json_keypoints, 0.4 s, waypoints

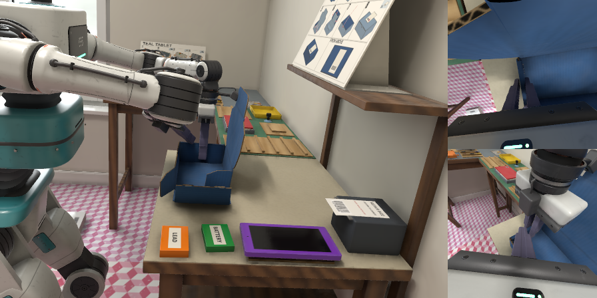R 426 160 81, 55 55 -63, 71 -70 0, 0. L 468 165 30, 0 0 -100, -9 -100 0, 15. Base. Camera 322 -928 424, 18 93 -32, 98 -16 9
{"right": {"points": [359.9, 93.1, 155.9, 418.6, 166.6, 80.8, 432.8, 152.5, 80.7]}, "left": {"points": [468.2, 165.2, 149.5, 466.3, 147.1, 29.6, 469.7, 182.5, 29.5]}, "base": [0.0, 0.0, 0.000]}

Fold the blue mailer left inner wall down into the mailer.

{"right": {"points": [362.6, 93.4, 170.4, 417.2, 161.9, 87.7, 431.5, 147.4, 87.7]}, "left": {"points": [469.5, 164.7, 162.3, 466.6, 137.1, 42.4, 471.8, 191.4, 42.2]}}
